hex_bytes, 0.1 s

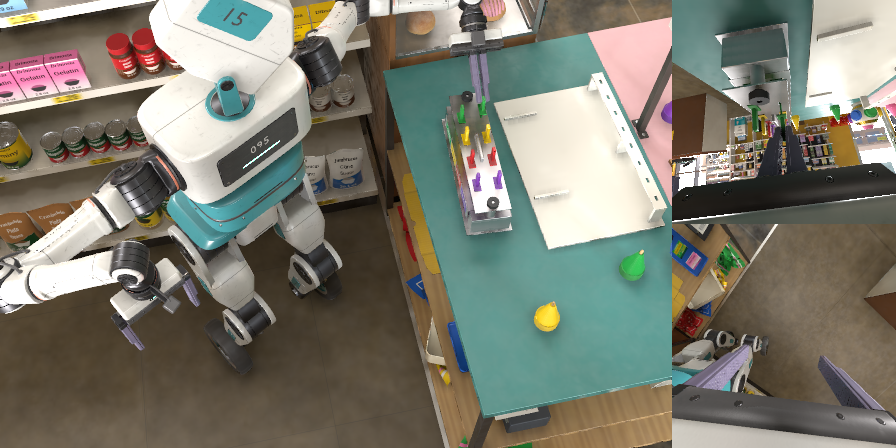R -427 1441 625, 0 100 0, -75 0 -67, 128. L 281 1561 1268, 9 47 -88, 99 0 10, 7. Base. Camera 1728, -5 86 50, 100 6 0

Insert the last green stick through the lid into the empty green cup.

8008008008008008000008577FA829800800800FFF800800800
